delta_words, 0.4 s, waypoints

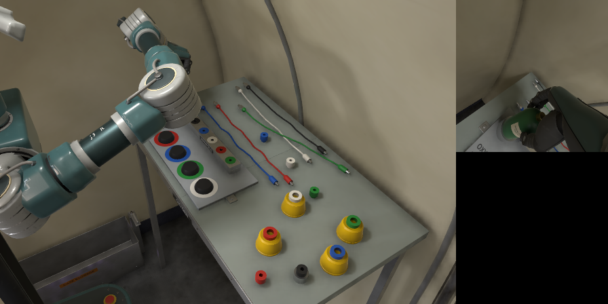R -159 637 1031, 0 100 0, 69 0 73, 43, tips 15 18 124, 23 74 125, 6 77 126, -10 43 56, -22 41 51. Base. Camera 794, 0 67 74, 100 0 0

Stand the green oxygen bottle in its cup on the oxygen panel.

R down 17 tipaway 0 close 15t502531491i498485497m500482494r500500500l500500500 B500500500
